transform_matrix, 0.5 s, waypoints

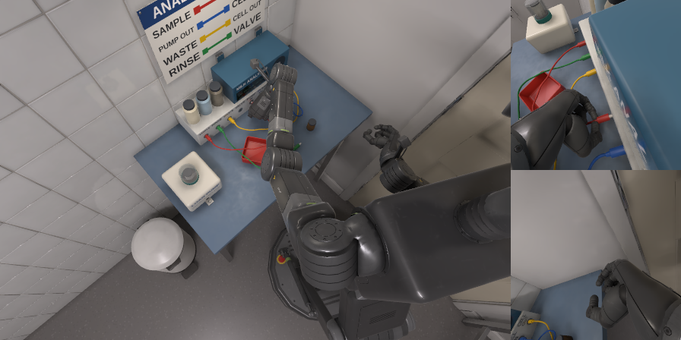R 359 -138 130, 87 31 -40, 26 -95 -18, 10, tips 17 30 106, 17 65 108, 7 44 74, -10 41 65, -22 39 59. L 595 181 26, 42 -12 -90, 52 -78 34, 0, tips 16 -38 106, 19 -53 109, 7 -45 63, -10 -43 56, -22 -42 51. Base. Camera -9 366 958, 36 -11 -93, -26 -96 1
right matrix: 0.431 0.256 0.865 0.359 -0.052 -0.950 0.307 -0.138 0.901 -0.178 -0.396 0.130; gripper: 0.010; thumb: 0.017 0.030 0.106; index: 0.017 0.065 0.108; middle: 0.007 0.044 0.074; ring: -0.010 0.041 0.065; little: -0.022 0.039 0.059
left matrix: 0.748 0.516 0.418 0.595 0.608 -0.785 -0.119 0.181 0.266 0.344 -0.901 0.026; gripper: 0.000; thumb: 0.016 -0.038 0.106; index: 0.019 -0.053 0.109; middle: 0.007 -0.045 0.063; ring: -0.010 -0.043 0.056; little: -0.022 -0.042 0.051
base: 0.000 0.000 0.000

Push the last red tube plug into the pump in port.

right matrix: 0.431 0.256 0.865 0.359 -0.052 -0.950 0.307 -0.139 0.901 -0.177 -0.396 0.130; ring: -0.010 0.041 0.066
left matrix: 0.748 0.512 0.422 0.603 0.606 -0.787 -0.119 0.185 0.271 0.345 -0.899 0.031; thumb: 0.019 -0.051 0.098; index: 0.022 -0.039 0.098; middle: 0.007 -0.044 0.063
